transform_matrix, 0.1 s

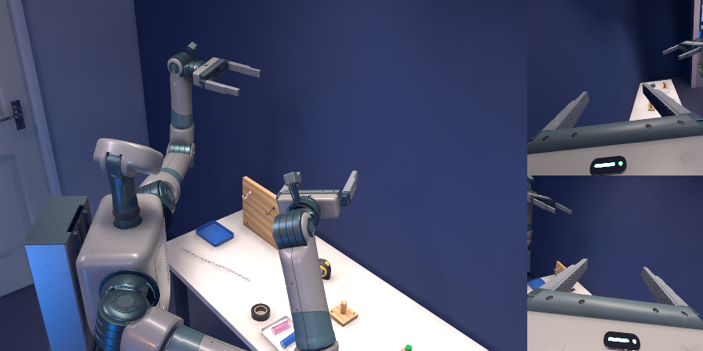R 533 1 607, 38 92 -7, 91 -36 21, 128. L 355 545 654, 86 -50 -7, -51 -85 -15, 128. Camera 333 -1094 1237, 4 87 -49, 100 -4 1
right matrix: -0.172 0.908 0.381 0.533 0.147 -0.359 0.922 0.001 0.974 0.215 -0.072 0.607; gripper: 0.128
left matrix: -0.014 -0.508 0.861 0.355 -0.163 -0.849 -0.503 0.545 0.986 -0.148 -0.071 0.654; gripper: 0.128

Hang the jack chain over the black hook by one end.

right matrix: -0.173 0.908 0.381 0.533 0.147 -0.359 0.922 0.001 0.974 0.216 -0.071 0.633
left matrix: -0.016 -0.507 0.862 0.355 -0.164 -0.849 -0.503 0.544 0.986 -0.149 -0.070 0.680
